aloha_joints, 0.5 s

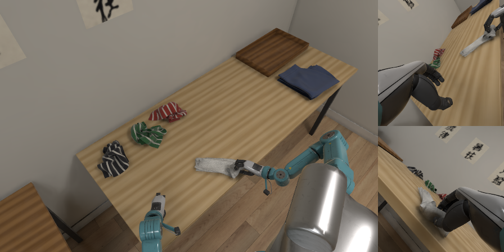R joints 35 71 -77 132 -42 -59 104, 451 -258 30, 59 5 -81, 81 7 59, 13, tips 15 34 123, 21 61 124, 4 62 124. L joints 77 51 -59 101 81 -57 -5, 574 175 172, 11 -13 -99, -65 74 -17, 46, tips 15 -17 124, 21 -77 125, 4 -77 125. Torso joints 238. Base. Camera 218 413 1223, 40 -48 -78, -78 -62 -2
[1.340, 0.892, -1.036, 1.770, 1.419, -0.998, -0.084, 0.48, 0.015, -0.017, 0.124, 0.021, -0.077, 0.125, 0.004, -0.077, 0.125, 0.606, 1.244, -1.335, 2.307, -0.739, -1.038, 1.821, 0.13, 0.015, 0.034, 0.123, 0.021, 0.061, 0.124, 0.004, 0.062, 0.124, 0.238, 0.000, 0.000, 0.000]

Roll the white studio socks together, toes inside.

[1.340, 0.892, -1.036, 1.770, 1.419, -0.998, -0.084, 0.48, 0.015, -0.016, 0.124, 0.021, -0.078, 0.125, 0.004, -0.078, 0.125, 0.782, 1.292, -1.288, 2.382, -0.197, -0.975, 1.528, 0.00, 0.016, 0.038, 0.122, 0.021, 0.058, 0.124, 0.004, 0.059, 0.124, 0.238, 0.000, 0.000, 0.000]
